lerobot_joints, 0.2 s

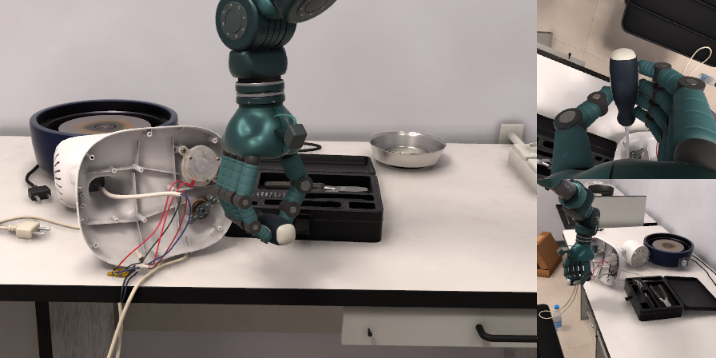R joints -44 38 98 -4 52 -68, 409 395 115, -13 -7 -99, -42 91 -1, 24, tips 0 -23 145, 35 19 146, 12 19 146, -12 18 146, -35 16 146. Camera -571 403 510, 94 -1 -33, 0 -100 2
{"j1.pos": -43.9, "j2.pos": 38.2, "j3.pos": 97.8, "j4.pos": -3.8, "j5.pos": 52.3, "j6.pos": -68.2, "grip.pos": 19, "thumb_x.pos": 0.0, "thumb_y.pos": -23.5, "thumb_z.pos": 144.6, "index_x.pos": 34.5, "index_y.pos": 18.7, "index_z.pos": 146.4, "middle_x.pos": 11.5, "middle_y.pos": 19.4, "middle_z.pos": 145.6, "ring_x.pos": -11.5, "ring_y.pos": 17.5, "ring_z.pos": 146.2, "little_x.pos": -34.5, "little_y.pos": 15.6, "little_z.pos": 146.2}

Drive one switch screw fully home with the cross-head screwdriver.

{"j1.pos": -47.4, "j2.pos": 39.1, "j3.pos": 96.1, "j4.pos": 4.4, "j5.pos": 54.8, "j6.pos": -71.4, "grip.pos": 7, "thumb_x.pos": 0.0, "thumb_y.pos": 4.0, "thumb_z.pos": 133.3, "index_x.pos": 34.5, "index_y.pos": 6.2, "index_z.pos": 141.8, "middle_x.pos": 11.5, "middle_y.pos": 6.4, "middle_z.pos": 140.6, "ring_x.pos": -11.5, "ring_y.pos": 7.7, "ring_z.pos": 143.2, "little_x.pos": -34.5, "little_y.pos": 5.1, "little_z.pos": 142.5}
